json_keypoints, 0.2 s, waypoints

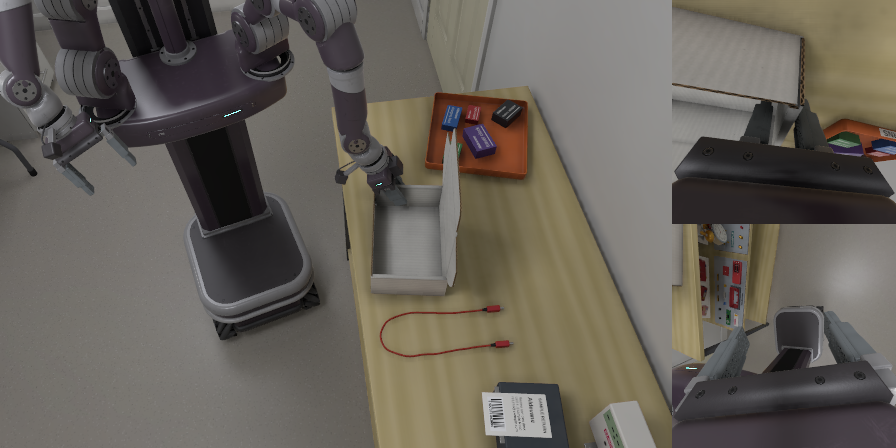R 271 -210 257, 28 32 -91, 12 -95 -30, 94. L 408 381 45, 20 41 -89, -90 43 -1, 30. Base. Camera 1128 -5 1115, -54 17 -83, 36 93 -5
{"right": {"points": [237.1, -248.0, 365.5, 263.9, -156.0, 273.5, 277.2, -264.1, 239.9]}, "left": {"points": [384.1, 331.7, 151.6, 386.0, 391.9, 44.8, 430.8, 370.8, 45.2]}, "base": [0.0, 0.0, 0.000]}

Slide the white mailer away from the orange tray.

{"right": {"points": [236.4, -248.1, 365.7, 263.3, -156.0, 273.7, 276.6, -264.1, 240.1]}, "left": {"points": [384.5, 331.6, 150.9, 385.3, 392.4, 44.4, 431.0, 371.1, 44.5]}}
